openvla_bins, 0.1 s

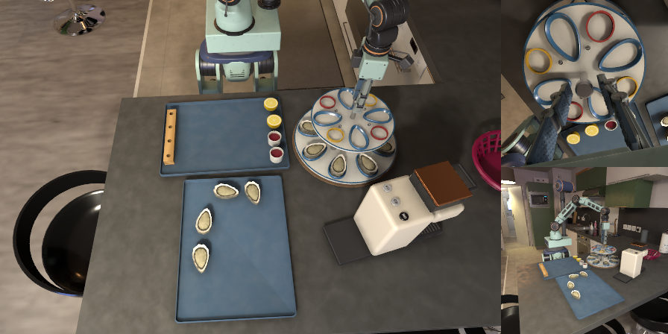R 315 -195 1028, 2 54 84, -16 83 -53, 46. Base. Camera 973, -1 -54 -84

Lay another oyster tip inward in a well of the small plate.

125 124 120 128 128 128 112 128 128 128
